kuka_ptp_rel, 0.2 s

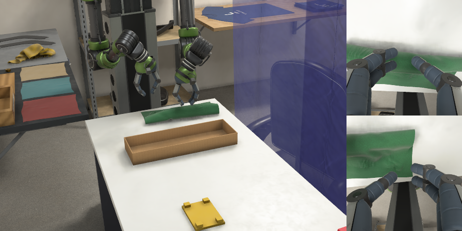R joints -7 -8 130 40 -105 122, 385 -116 914, -1 0 -100, -14 -99 0, 22, tips 0 -20 145, 12 19 147, -12 19 147. L joints -18 11 101 40 -101 111, 491 15 876, 0 1 -100, -15 -99 -1, 22, tips 0 21 146, 12 -19 147, -12 -19 146. Torso joints 626. Base. Camera 2054 -730 1604, -83 36 -42, 42 91 -5

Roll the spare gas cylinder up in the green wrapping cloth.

R: PTP_REL {A1 -0.04, A2 -0.05, A3 0.09, A4 -0.02, A5 0.01, A6 0.03}
R: GRIP(22.1)
L: PTP_REL {A1 -0.41, A2 -3.26, A3 3.67, A4 0.06, A5 -0.41, A6 0.22}
L: GRIP(22.3)
